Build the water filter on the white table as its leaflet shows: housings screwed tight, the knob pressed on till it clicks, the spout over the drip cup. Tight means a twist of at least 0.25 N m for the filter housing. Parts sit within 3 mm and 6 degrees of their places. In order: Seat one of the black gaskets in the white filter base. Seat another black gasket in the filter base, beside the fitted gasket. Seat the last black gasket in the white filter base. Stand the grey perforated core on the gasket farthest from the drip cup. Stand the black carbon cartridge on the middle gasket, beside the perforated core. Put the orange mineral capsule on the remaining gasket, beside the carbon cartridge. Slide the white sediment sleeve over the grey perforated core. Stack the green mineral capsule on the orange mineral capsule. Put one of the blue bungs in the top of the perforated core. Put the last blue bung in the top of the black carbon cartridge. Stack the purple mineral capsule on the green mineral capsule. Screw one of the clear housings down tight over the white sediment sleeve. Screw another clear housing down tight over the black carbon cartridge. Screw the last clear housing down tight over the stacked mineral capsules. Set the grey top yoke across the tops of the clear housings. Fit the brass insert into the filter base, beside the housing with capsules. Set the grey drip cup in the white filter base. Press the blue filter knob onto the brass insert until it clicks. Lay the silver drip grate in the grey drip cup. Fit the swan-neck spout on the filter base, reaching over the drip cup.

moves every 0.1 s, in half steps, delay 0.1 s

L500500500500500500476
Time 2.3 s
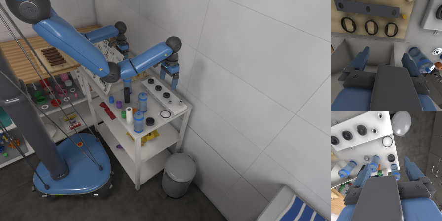C546 R519669462500600500555500417094e450635431 L443696553500600500555500417094e372645515

L499492504
L496482512
L491482536498504503500
L484490567495508506500
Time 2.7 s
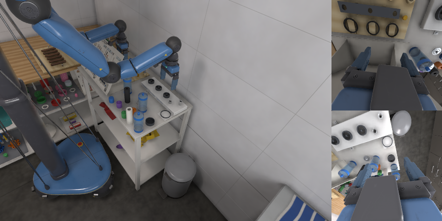C546 R520669462500600500555500417094e450635431 L442694555500600500555500416080e373645516

L479504594494510508500
L475516610495512511500
L471526615495514514500
L468536610495514514500
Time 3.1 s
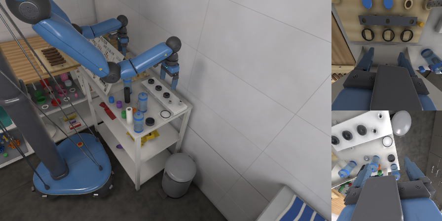C546 R519669462500600500555500417094e450635431 L437696576492600495547500412070e378640527

L467546590496512509500
L470554565498508506500
L476550537499504504500
L485536514
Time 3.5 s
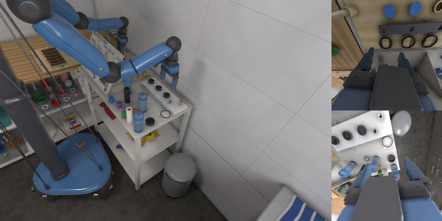C546 R520669462500600500555500417094e450635431 L430707594484598492541499409070e385628542

L493522503
L498508499503500500500
hold
hold
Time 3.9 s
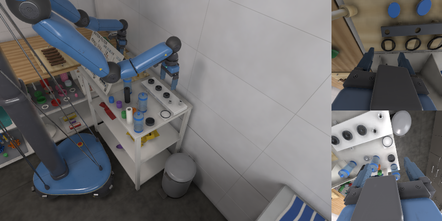C546 R519669462500600500555500417094e450635431 L429711595484598493540500408070e386626545

hold
L497500500
L495500504 B500500498
L491500506500498500500 B500499497
L488498506 B500499495
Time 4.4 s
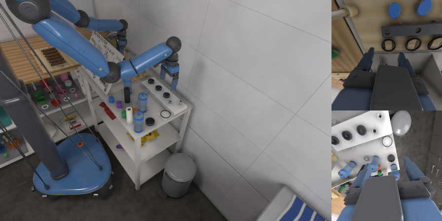C546 R520669462500600500555500416094e450635431 L429711595484598493540500408070e386626545

L485498507500498500500 B500499494
L481498509500496500500 B500498492
L476500513500496500500 B500497490
L473500515500496500500 B500498489
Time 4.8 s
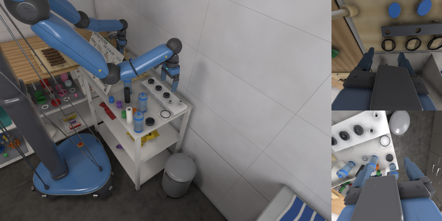C546 R520669457500600500553500415094e450635429 L429711595484598493541500409070e386628544

L472498517500494500500 B499498488
L468500519500494500500 B499497487
L464500519500494500500 B500496485
R498498499 L460498522500494500500 B500496484
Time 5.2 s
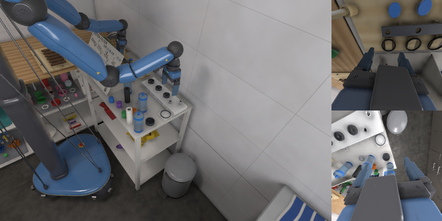C546 R521669450500600500550500413094e450635424 L428711595484598493541500409070e386629543

L460498522500494500500 B499496483
L457500525502492501500 B499496482
L454500527502492501500 B500496480
L452498528500492500500 B500496480
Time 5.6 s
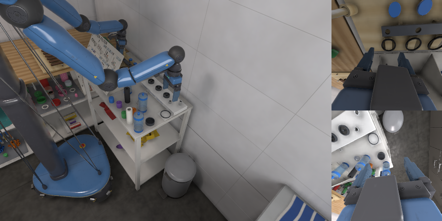C546 R522669439500600500545500411094e450635417 L428711595484599493541500409070e387631541

L450500530500492500500 B500496479
L448500529500492500500 B499495478
L447500529499492502500 B499495478
L444498529499490502500 B499495478
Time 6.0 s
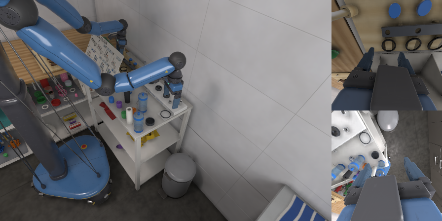C546 R522669426500600500539500408094e449635409 L429711595484599493540500408070e389633539

L444498531500490500500 B500495476
L444500532500492500500 B500495476
L445500533502490501500 B500495476
L444500532502490501500 B499494477
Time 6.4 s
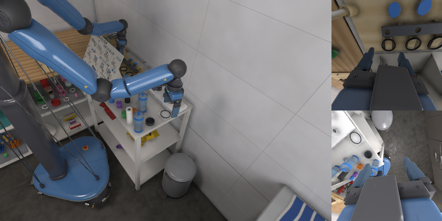C546 R522669412500600500532500405094e447635400 L428710596484598493540500409070e392634537

L443500532500492500500 B499494477
L443498531500490500500 B499495476
L446498530500490500500 B500495476
L446500532500492500500 B500495477
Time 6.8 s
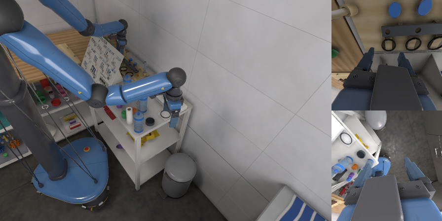C546 R520669397500600500525500403094e445635391 L429710595484598493541500409070e394634535

L447500533500492500500 B499495478
L448500530500490500500 B499495478
L450498529500490500500 B500495478
L450498527502492500500 B500496479
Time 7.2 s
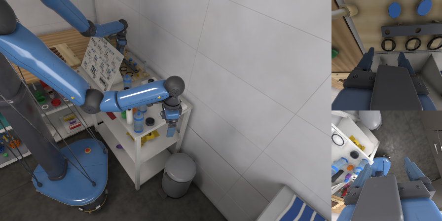C546 R517669384500600500518500402094e442635383 L429711595485599492541499409070e396634533

L453500527502492500500 B499496480
L456500526500492502500 B499496481
L459500525500494502500 B500496482
L460500524500494500500 B500496484
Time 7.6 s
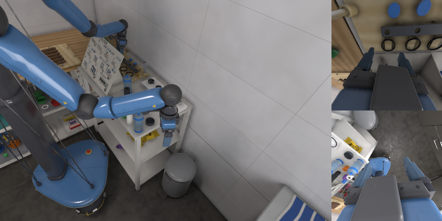C546 R514669372500600500512500401094e439635376 L429710595484598493541500409070e399634532

L462500523500494500500 B499496485
L467498520500494500500 B499497486
L469498518500496500500 B500497486
L472498517500496500500 B500497488
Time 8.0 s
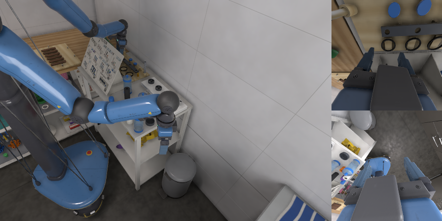C546 R511669363500600500507500400094e436635371 L429710595484598493540500409070e401633531

L476500514500496500500 B500498490
L481500512502496500500 B500499491
L483500512 B500498492
L485500509500498500500 B500498494
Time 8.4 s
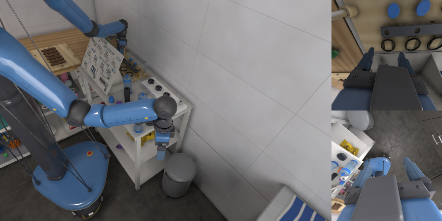C546 R509669357500600500504500400094e434635367 L429710595484599493540500408070e402633531

L490498505 B500499496
L494498504500498500500
hold
hold
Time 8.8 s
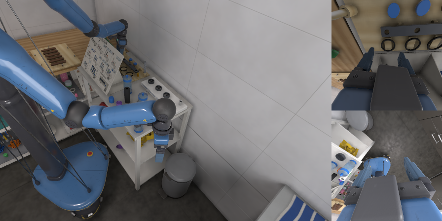C546 R509669355500600500503500400094e433635366 L429710595484599493540500409070e403633530

hold
hold
hold
E501500
E517500
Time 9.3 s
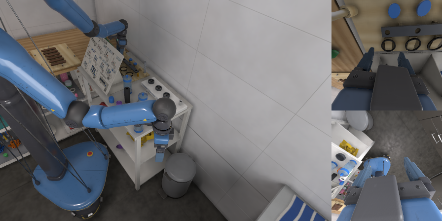C546 R509669356500600500503500400094e433635366 L429710595484599493541500409070e403633530

E545500
E578500
E601500
E606500
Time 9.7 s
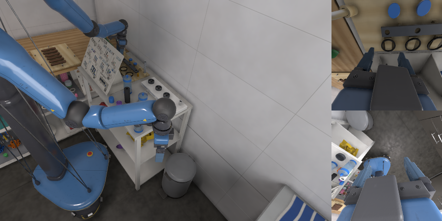C546 R509669356500600500503500400094e433635366 L429710595484599493541500409070e403633530

E590500
E558500
hold
hold
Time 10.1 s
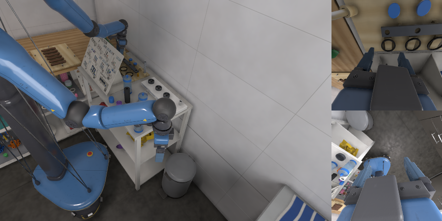C546 R509669356500600500503500400094e433635366 L429710595484599493541500409070e403633530

hold
hold
hold
hold
L495512496
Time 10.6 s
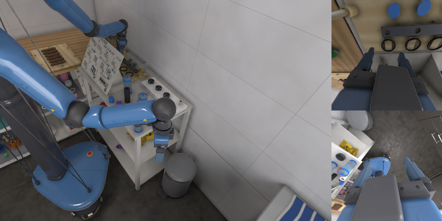C546 R509669356500600500503500400094e433635366 L429710595484599493541500409070e403633530

L491528493
L486544486
L484552485
L486542489
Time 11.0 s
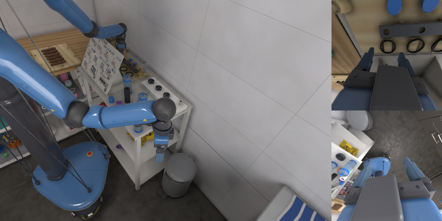C546 R509669356500600500503500400094e433635366 L427718593484598493541500409070e402633530

L491526493
L495512496
hold
hold
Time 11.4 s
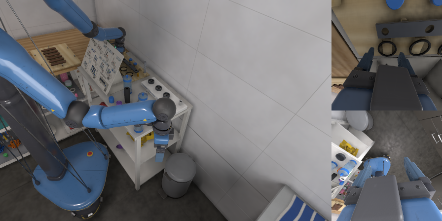C546 R509669356500600500503500400094e433635366 L425723592484599493541500409070e401634530

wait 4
L500510500
L503522500499500502500
L503522500
L500518500500500500484
